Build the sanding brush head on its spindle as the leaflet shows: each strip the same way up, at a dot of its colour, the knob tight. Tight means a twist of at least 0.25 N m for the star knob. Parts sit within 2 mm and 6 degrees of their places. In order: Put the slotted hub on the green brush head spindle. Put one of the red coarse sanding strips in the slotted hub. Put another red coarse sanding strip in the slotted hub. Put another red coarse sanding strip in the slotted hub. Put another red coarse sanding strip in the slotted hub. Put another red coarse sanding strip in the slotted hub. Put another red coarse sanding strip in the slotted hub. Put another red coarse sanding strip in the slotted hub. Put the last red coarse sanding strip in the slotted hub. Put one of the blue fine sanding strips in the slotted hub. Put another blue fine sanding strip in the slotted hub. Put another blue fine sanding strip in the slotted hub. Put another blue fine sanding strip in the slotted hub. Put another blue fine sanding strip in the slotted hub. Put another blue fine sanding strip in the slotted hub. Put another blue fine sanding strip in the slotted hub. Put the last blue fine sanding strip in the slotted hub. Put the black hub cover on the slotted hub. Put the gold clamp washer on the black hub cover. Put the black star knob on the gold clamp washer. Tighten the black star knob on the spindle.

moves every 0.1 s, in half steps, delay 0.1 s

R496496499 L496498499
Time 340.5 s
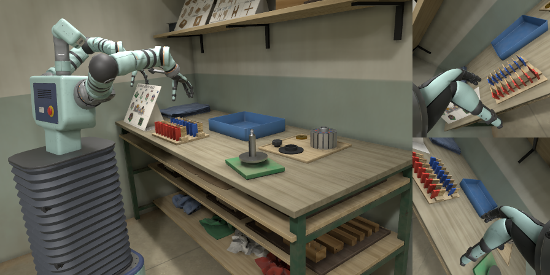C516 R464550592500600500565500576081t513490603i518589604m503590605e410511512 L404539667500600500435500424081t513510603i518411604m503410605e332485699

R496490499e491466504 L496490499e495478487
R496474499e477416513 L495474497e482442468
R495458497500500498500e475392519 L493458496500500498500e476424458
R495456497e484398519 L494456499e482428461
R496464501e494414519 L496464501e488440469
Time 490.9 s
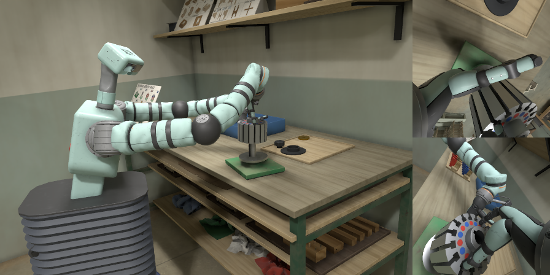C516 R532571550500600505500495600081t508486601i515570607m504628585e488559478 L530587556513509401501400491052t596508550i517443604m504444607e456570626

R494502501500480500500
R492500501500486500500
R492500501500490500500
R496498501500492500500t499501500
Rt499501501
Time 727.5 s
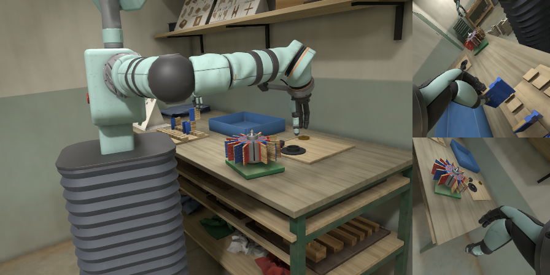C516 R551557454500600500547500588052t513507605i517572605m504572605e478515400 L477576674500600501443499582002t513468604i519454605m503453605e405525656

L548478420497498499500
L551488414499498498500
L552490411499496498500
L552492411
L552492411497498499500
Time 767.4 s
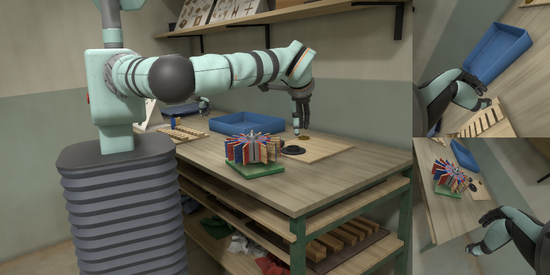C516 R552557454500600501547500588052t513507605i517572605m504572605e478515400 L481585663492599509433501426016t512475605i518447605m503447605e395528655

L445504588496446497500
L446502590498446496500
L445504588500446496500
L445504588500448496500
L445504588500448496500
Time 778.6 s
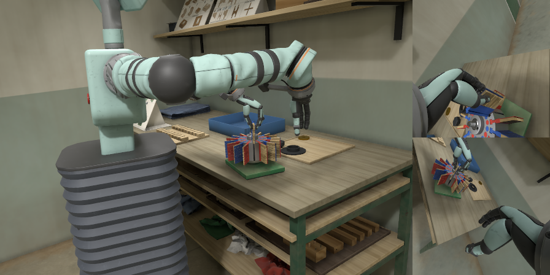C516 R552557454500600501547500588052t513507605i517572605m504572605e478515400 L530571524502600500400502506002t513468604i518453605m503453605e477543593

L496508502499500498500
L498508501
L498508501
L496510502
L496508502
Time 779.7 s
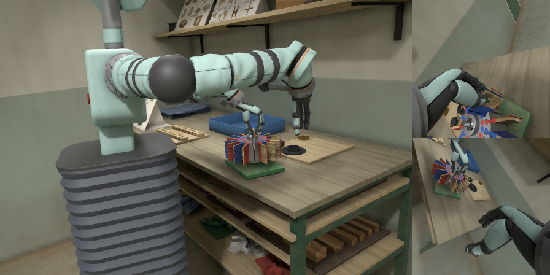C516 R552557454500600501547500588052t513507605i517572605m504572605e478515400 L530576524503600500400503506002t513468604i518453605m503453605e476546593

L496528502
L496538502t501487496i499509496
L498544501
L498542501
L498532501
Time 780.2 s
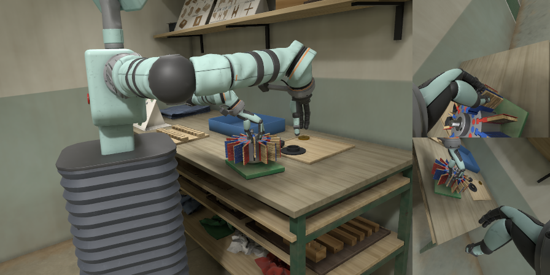C516 R552557454500600501547500588052t513507605i517572605m504572605e478515400 L531585524503600500400503506002t513468605i518454605m503453605e474550593

L496520502
L496508502
L498500501
hold
hold
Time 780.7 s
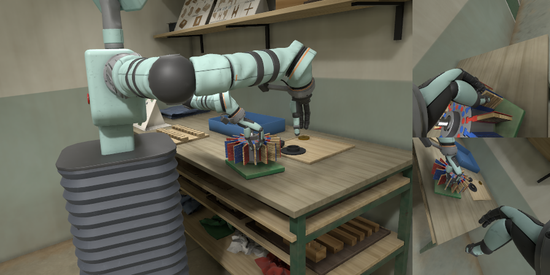C516 R552557454500600501547500588052t513507605i517572605m504572605e478515400 L531591524503600500400503506002t513468605i518454605m503454605e472552593

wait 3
L497496499
hold
hold
L496494500t501490496i499506497m500504498
L493490499t500496499i500502499m500501499
L496484500t500501500i500499500m500499500
L498474501t500501500i500499500m500499500
L499450503t501502500i500498500m500498500
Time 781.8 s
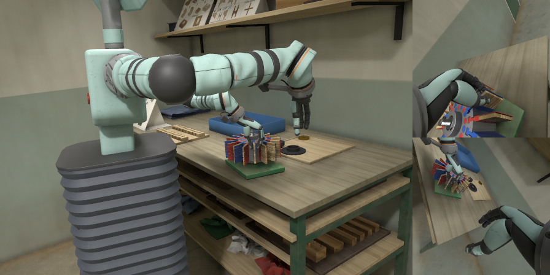C516 R552557454500600501547500588052t513507605i517572605m504572605e478515400 L530589523503600500400503506005t512470605i518452605m503452605e473552593

L494428510t501502500i500498500m500498500e514470509
L483428536500504500500t501506500i500494500m500495500e507472535
L469442562500508500500t500510500i500489500m500490500e494482562
L460464582500510500500t500514499i500485500m500486500
L456482596501510502500t500517499i500482500m500483500
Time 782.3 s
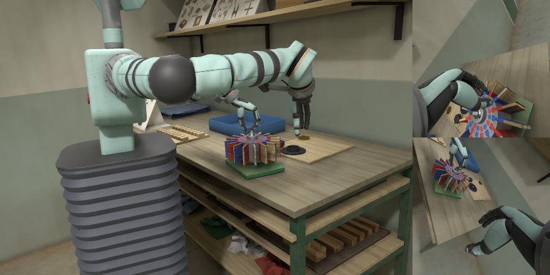C516 R552557454500600501547499588052t513507605i517572605m504572605e478515400 L526573533504600499401504510020t513477605i518444605m503445605e474546601

L453490600501512502500t500518499i499482500m500481500
L452492598501512502500t500518500i499482500m500482500
L451492599502512504500i499489500
L451492599502512504500
L452492601499512503500i500499500
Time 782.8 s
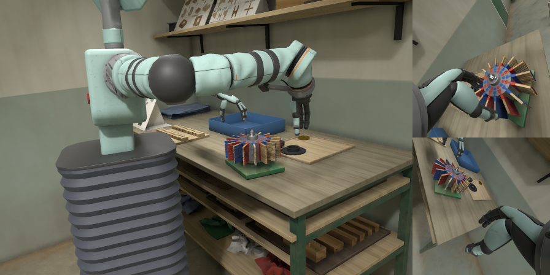C516 R552557454500600501547500588052t513507605i517572605m504572605e477515400 L513570559503600500402503522068t513501605i517420605m503420606e459546627

L452492601499512503500
L452492601501512502500
L453494600501512502500e397470562
L453492600501512502500e392464553
L453492600501512502500e392452544
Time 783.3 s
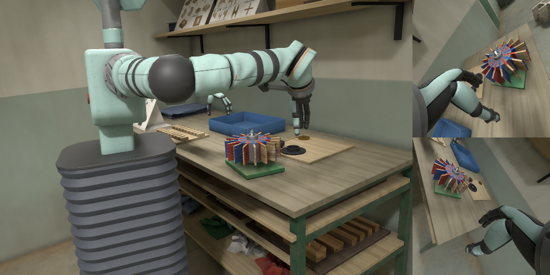C516 R552557454500600501547499588052t513507605i517572605m504572605e478515400 L499568589502600499406502534070t513502605i518419605m503419605e426537651

L453492600501512502500e394444534
L452492598501510502500
L452492598501510502500
L454492597501512502500
L458492588501512502500
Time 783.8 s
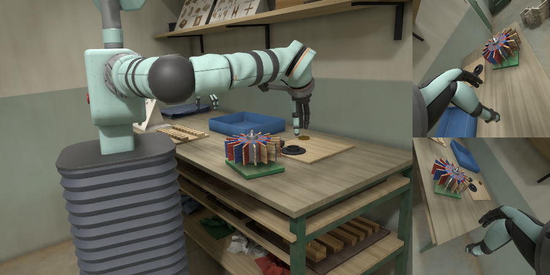C516 R552557454500600501547500588052t513507605i517572605m504572605e478515400 L487567614501600499410501543070t513502605i518419605m503419605e403522656

Re503502501 L464492573501510502500e452450494
L475494552503506501500
L485496531503504501500
L491496514
hold
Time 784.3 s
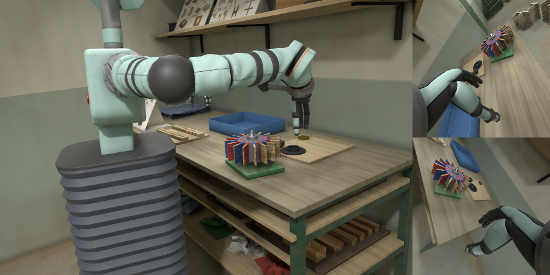C516 R552557454500600501547500588052t513507605i517572605m504572605e478515400 L480565629500600500413500549070t513502605i518419605m503419605e391509655

L497498499
hold
hold
hold
L497498499
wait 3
B500501495
L497498499 B501502487
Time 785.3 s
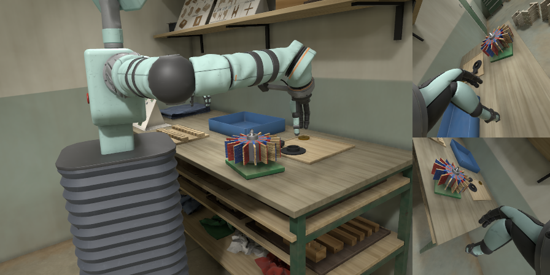C516 R552557454500600501547500588052t513507605i517572605m504572605e478515400 L480566629500600500413500549070t513502605i518419605m503419605e390509655

L497498499 B501504477
B501506468
B501507460
B502509452
B502510444
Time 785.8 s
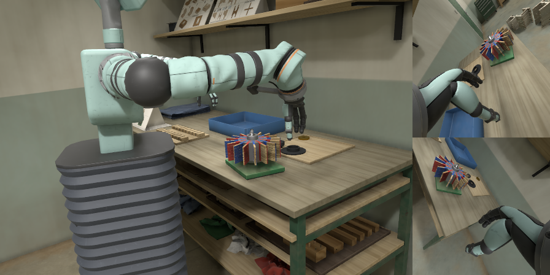C516 R544557443500600501556500583052t513507605i517572605m504572605e465515397 L490566624500600500418500557070t513502605i518419605m503419605e404509659

B503511438
B503512433
B503513428
B503513425
B504514422
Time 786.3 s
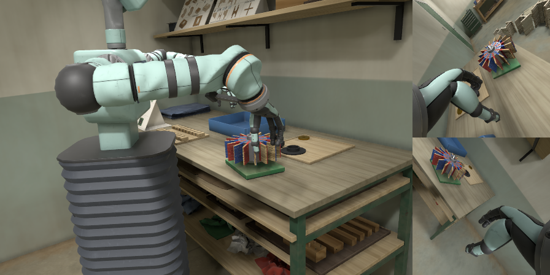C516 R521557421500600501574500567052t513507605i517572605m504572605e433515395 L513566610500600500435500576070t513502605i518419605m503419605e438509665

B504514421
B503514421
B503514422
B503513424
B503513428
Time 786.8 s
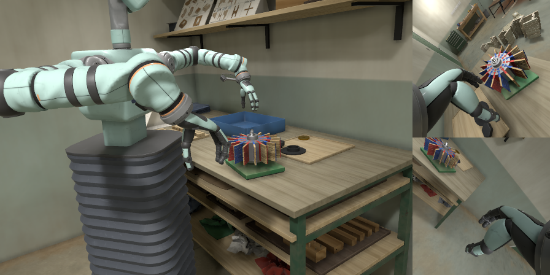C516 R486557402500600501591500541052t513507605i517572605m504572605e394515404 L535566584500600500461500592070t513502605i518419605m503419605e480509659

B503512432
B503511437
B502510444
B502509451
B502507458
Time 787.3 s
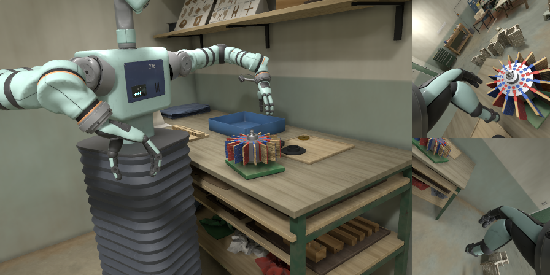C516 R451557394500600500599500515052t513507605i517572605m504572605e362515423 L548566556500600500487500599070t513502605i518419605m503419605e517509642

B501506467
B501505476
B501503485
hold
hold
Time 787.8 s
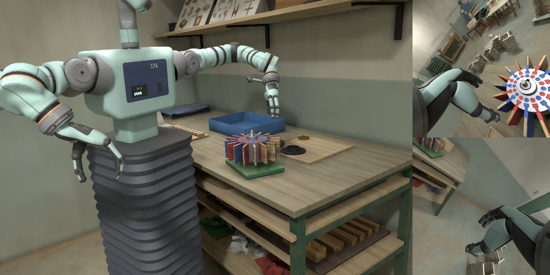C516 R438557394500600500600500505052t513507605i517572605m504572605e354515429 L551566546500600500497500600070t513502605i518419605m503419605e526509636

hold
hold
hold
hold
L504502508500502500500
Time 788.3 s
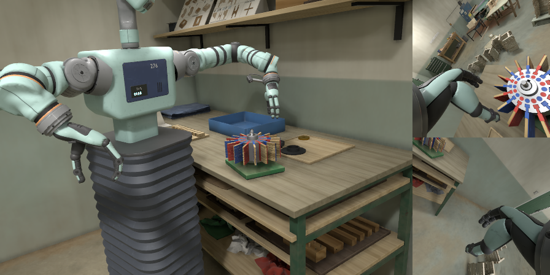C516 R438557394500600500600500505052t513507605i517572605m504572605e354515429 L550566546500600500497500600070t513502605i518419605m503419605e526509636

L509508517500506500500
L518520529500510500500
L530530542500514500500
L539538554500518500500
L545544563500520500500
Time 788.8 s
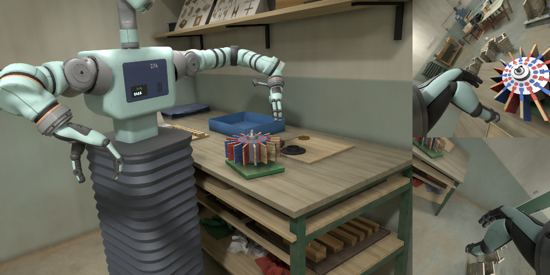C516 R438557394500600500600500505052t513507605i517572605m504572605e354515429 L556571553499600500506500600070t513502605i518419605m503419605e525513638

L549548565500522500500
L548548567500524498500
L548548567502524498500
L547548563502522498500
L543542558502520498500
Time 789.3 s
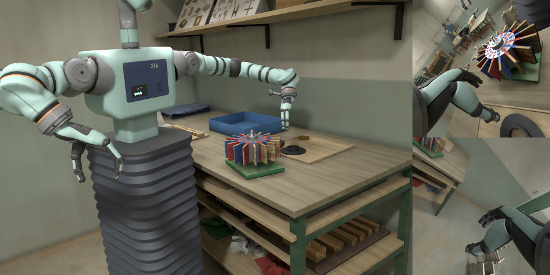C516 R438557394500600500600500505052t513507605i517572605m504572605e354515429 L571587573500600499530501595070t513502605i518419605m503419605e524529637

L537538552502518498500
L530534542502514498500
L522532531502512500500
L517534523502508500500
L511538515502504498500
